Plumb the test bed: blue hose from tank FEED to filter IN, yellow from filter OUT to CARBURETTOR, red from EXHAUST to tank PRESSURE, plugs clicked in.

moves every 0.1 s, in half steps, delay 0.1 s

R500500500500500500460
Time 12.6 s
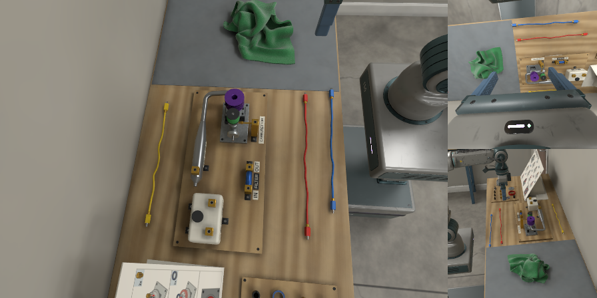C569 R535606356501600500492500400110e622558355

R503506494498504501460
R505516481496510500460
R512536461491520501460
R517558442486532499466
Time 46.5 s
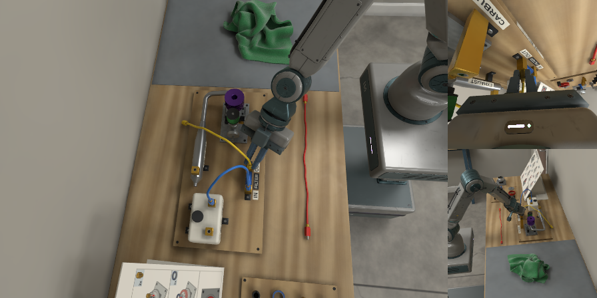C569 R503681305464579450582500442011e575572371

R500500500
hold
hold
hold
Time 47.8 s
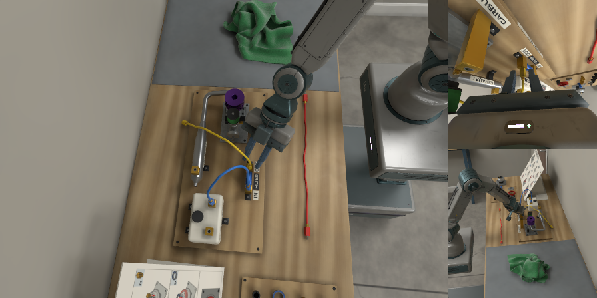C569 R504677307464579450582501443026e581568370

R500422548513486506500
R482416557520478511500
R458420559527470515500
R436436560534464515500
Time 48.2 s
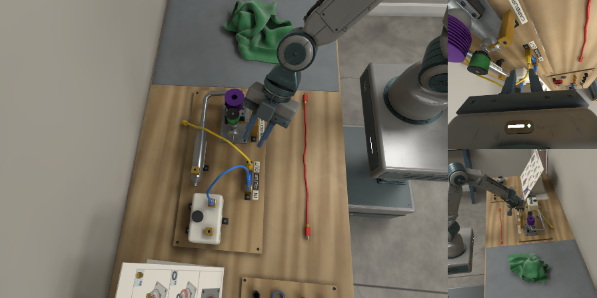C569 R503660318465582454588512455026e594562364

R412462560536460514500
R399488554535458512500
R392514549534458511500
R393534543534458511500
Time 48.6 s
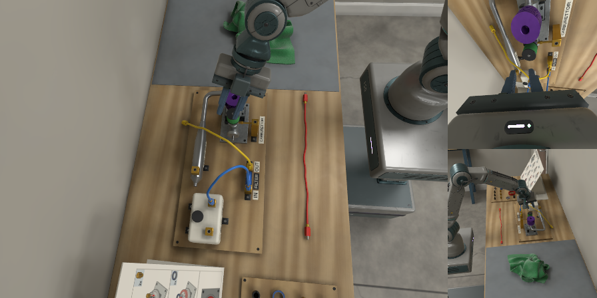C569 R481654332470590468595530492026e579568367

R403556540533458509500
R415572537533458509500
R431584533532456507500
R448586526530460504500
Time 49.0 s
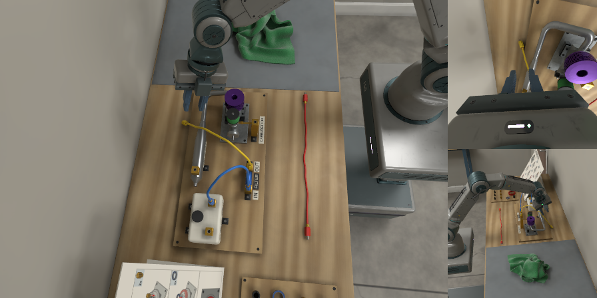C569 R465666339473594480591532525026e560582368

R466578517523468500500
R482562508516478500500
R492540502509488499500
R496522498503494501500
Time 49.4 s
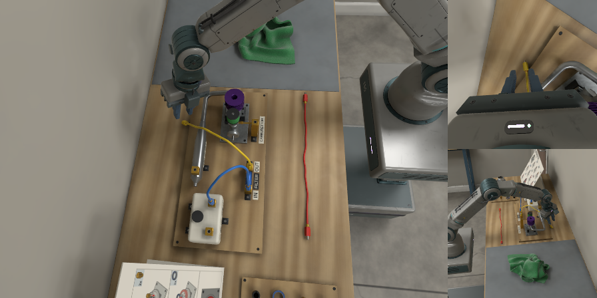C569 R458682343477597489583526549026e551590367

hold
hold
hold
R500500500
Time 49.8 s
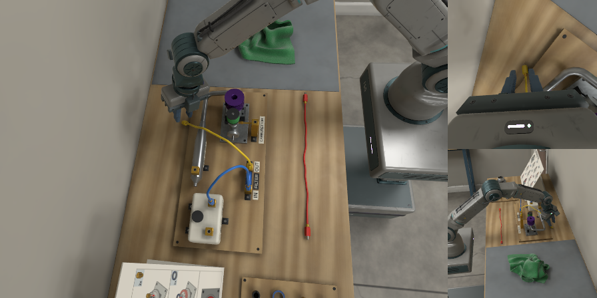C569 R458683342476596489583526550026e551591367

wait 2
R500502500502496499500
R499506498505488493500
R498510497507482489500
R499512498508478486500
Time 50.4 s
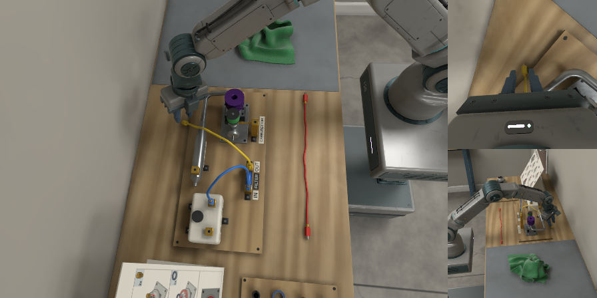C569 R457684342481598490580521557026e548594367

R502510499508476486500
R502510499508476486500
R501512497508476486500
R501512497508476486500
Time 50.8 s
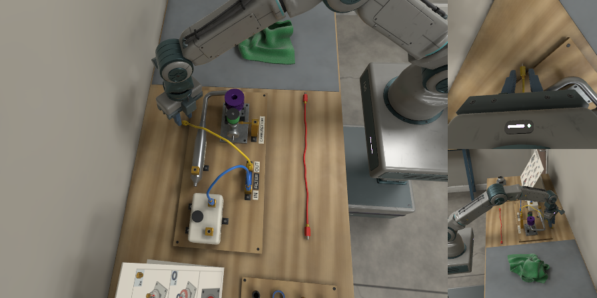C569 R458686342493600494570509571026e543600365

R503512501510476485500
R503512501508478486500
R502512499506486490500
R502512499502494496500
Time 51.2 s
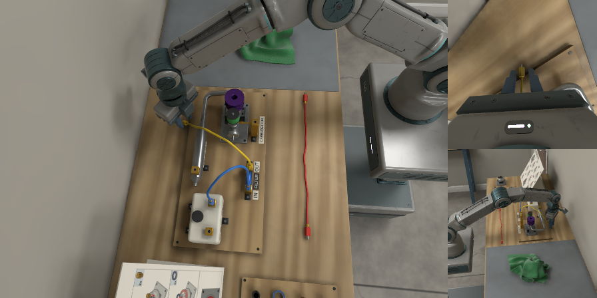C569 R458689342504600499559498581026e539607363

R503510498
R503510498
R503510498
R503512498
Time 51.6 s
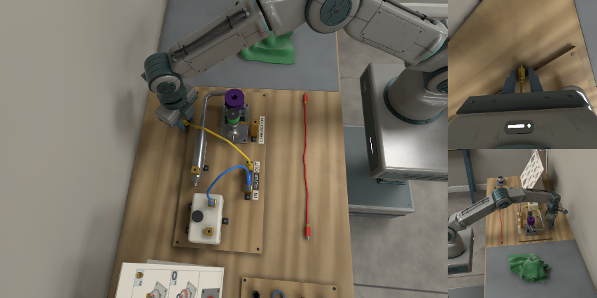C569 R459690341503600499558499581026e539607362

R502500499
hold
hold
hold
hold
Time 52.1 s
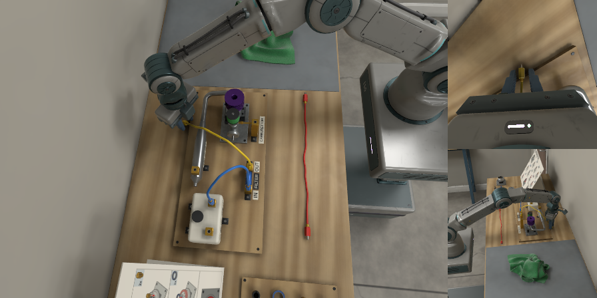C569 R459690341504600499558499581026e539607362

hold
R502500499500500500473
hold
hold
hold
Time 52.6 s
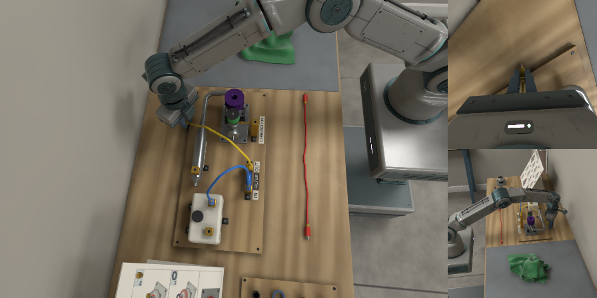C569 R459690341504600499558498581010e539607362

R500496500
R501486502498502501500
R504468511496506500500
R509446523488514500500
R518426531479526500500
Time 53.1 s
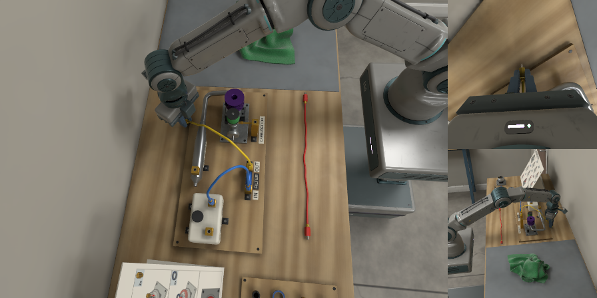C569 R460684343503600495562502578010e541603365

R531412530472536500500
R548406519466542497500
R564410500461546492500
R582418483462544490500
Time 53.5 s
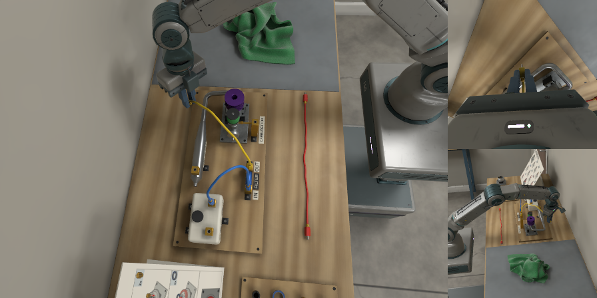C569 R467667347500597475580515558010e555589377

R598428469463542489500
R607444461464538486500
R613462460464538482500
R609486460464536477500
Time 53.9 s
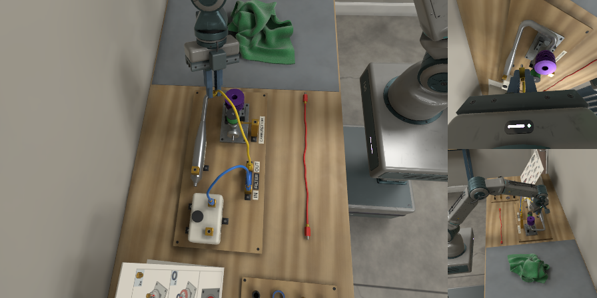C569 R491653340496585448596518522010e576573381

R594512459463536475500
R570532462465532476500
R542546469472526479500
R522546478479518484500
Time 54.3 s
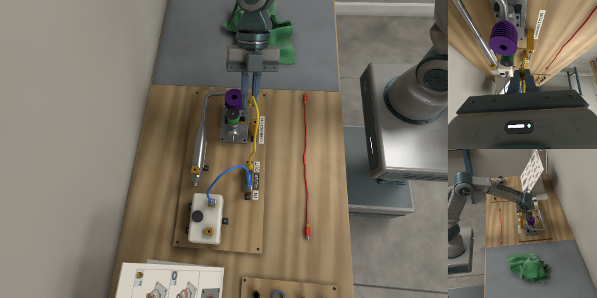C569 R506657332494573432600506498010e584570383

R508534486488510491500
R503520494
hold
hold
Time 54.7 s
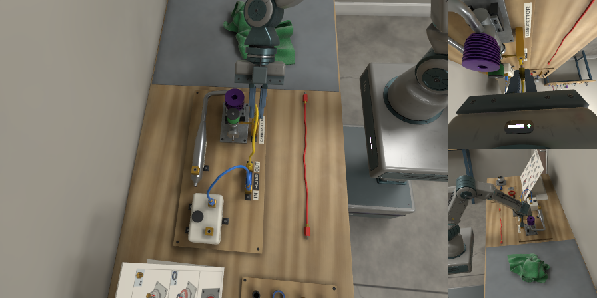C569 R507663330493568427600500491010e582572386

hold
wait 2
R498502501
R499510503
R499516503
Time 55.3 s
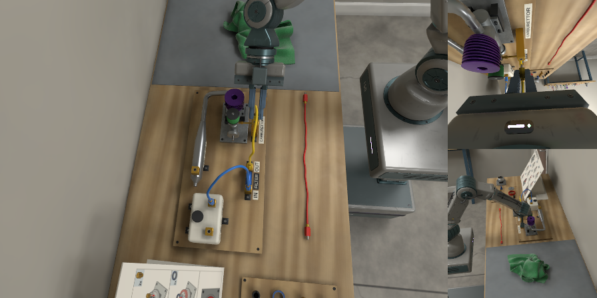C569 R507664330493568427600500491010e581572387

R500520500
R500520500
R500518500
R500518500
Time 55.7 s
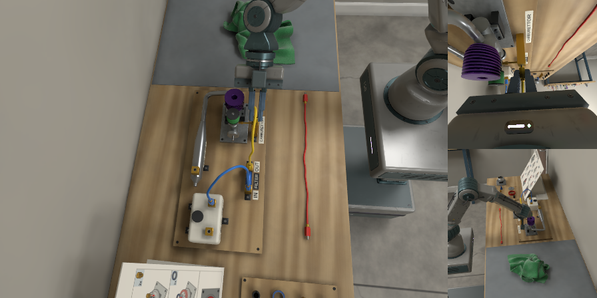C569 R507667330493567426600500491010e579574388

R500520500
R500522500
R499522498503500498500
R500518500
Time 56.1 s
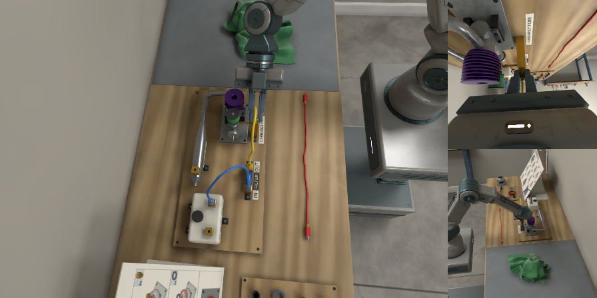C569 R507668330493567426600500491010e578575389

R500522500
R500524500
hold
R500526500
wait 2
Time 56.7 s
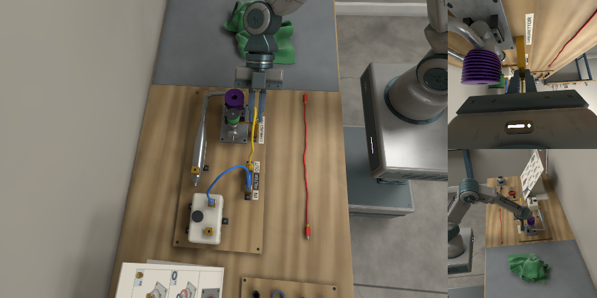C569 R507668330493567426600500491010e578575389

R499516498
R499506498
R501500497
R501494497
R499492498
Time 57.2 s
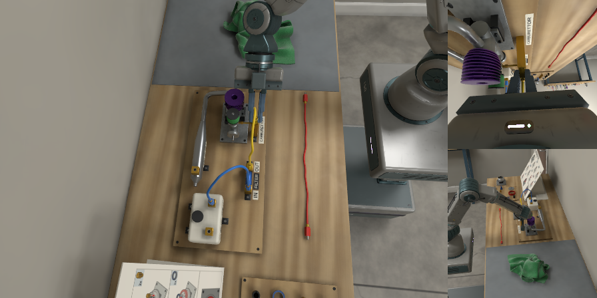C569 R507668330494568427600500491010e579574388

hold
hold
R500500500500500500500
hold
